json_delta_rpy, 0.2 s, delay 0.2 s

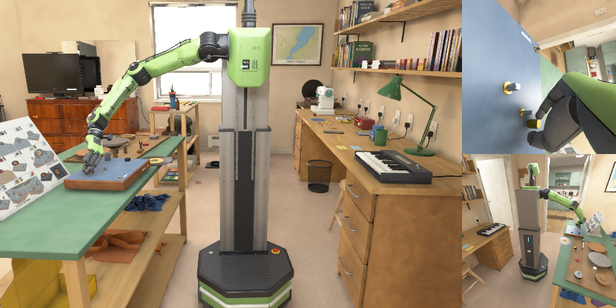R 281 -660 67, 37 -44 -82, 77 64 0, 11, tips 15 28 124, 15 65 125, 7 43 69, -10 40 65. Base. Camera 1516 -134 475, -96 4 -27, 4 100 0

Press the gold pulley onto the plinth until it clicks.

{"arm": {"position": {"x": -1.9, "y": 0.1, "z": 5.3}, "rotation": {"roll": 1.1, "pitch": 0.9, "yaw": 1.0}, "middle": {"middle_x": -0.9, "middle_y": 0.2, "middle_z": 0.9}}}
